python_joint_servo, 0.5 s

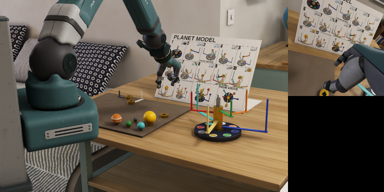R joints -33 37 105 -1 30, 557 357 951, -8 30 -95, 99 16 -4, 31, tips 15 15 125, 15 79 125, 6 43 74. Torso joints 677. Base. Camera -169 -1032 1372, 40 87 -29, 91 -42 -3
arm.servo_j([-0.574, 0.654, 1.833, -0.023, 0.524])
arm.gripper.move(0.031)
arm.move_thumb(0.015, 0.015, 0.125)
arm.move_index(0.015, 0.079, 0.125)
arm.move_middle(0.006, 0.043, 0.074)
torso.move(0.677)
base.move(0.000, 0.000, 0.000)

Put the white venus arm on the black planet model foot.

arm.servo_j([-0.760, 0.851, 1.595, 0.028, 0.376])
